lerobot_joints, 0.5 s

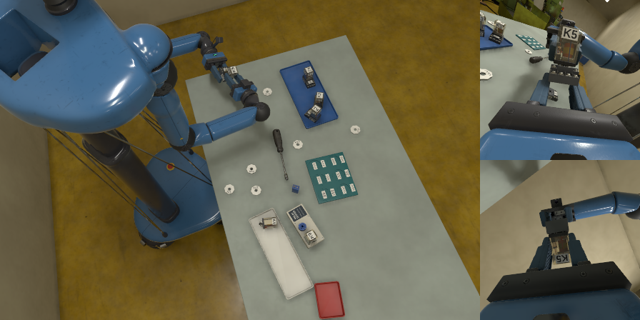R joints 25 -8 93 83 -96 -72, 422 -134 985, 32 94 -11, -85 34 41, 34. L joints -14 20 49 83 -98 92, 419 -91 945, -39 -92 -7, -85 33 41, 39. Torso joints 776. Base. Camera -225 -864 2294, 26 32 -91, 63 -77 -9
{"right_j1.pos": 25.4, "right_j2.pos": -8.1, "right_j3.pos": 92.8, "right_j4.pos": 83.2, "right_j5.pos": -95.9, "right_j6.pos": -71.9, "right_grip.pos": 36, "left_j1.pos": -13.5, "left_j2.pos": 19.5, "left_j3.pos": 49.2, "left_j4.pos": 82.6, "left_j5.pos": -97.5, "left_j6.pos": 92.1, "left_grip.pos": 41, "t1.pos": 775.9, "forward.pos": 0.0, "left.pos": 0.0, "turn_left.pos": 0.0}

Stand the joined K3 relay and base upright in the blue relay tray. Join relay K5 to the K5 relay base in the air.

{"right_j1.pos": 24.5, "right_j2.pos": -7.9, "right_j3.pos": 92.2, "right_j4.pos": 81.9, "right_j5.pos": -96.4, "right_j6.pos": -71.4, "right_grip.pos": 0, "left_j1.pos": -13.8, "left_j2.pos": 19.8, "left_j3.pos": 49.1, "left_j4.pos": 84.1, "left_j5.pos": -97.3, "left_j6.pos": 92.4, "left_grip.pos": 31, "t1.pos": 776.0, "forward.pos": 0.1, "left.pos": 0.0, "turn_left.pos": 0.0}
